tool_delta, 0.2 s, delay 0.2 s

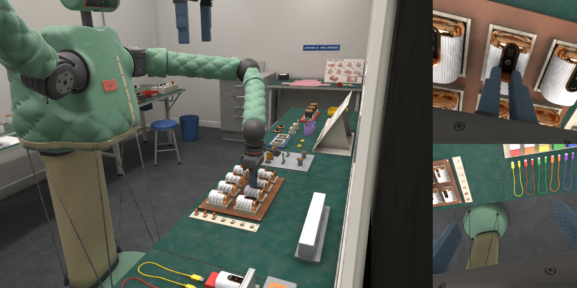R -44 9 719, 0 100 0, -33 0 -94, 110. L 124 551 1105, 0 100 0, -42 0 -91, 11. Camera 624, -1 33 94, 100 3 0

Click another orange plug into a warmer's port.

R499500500500500500500 L500500510500500500489
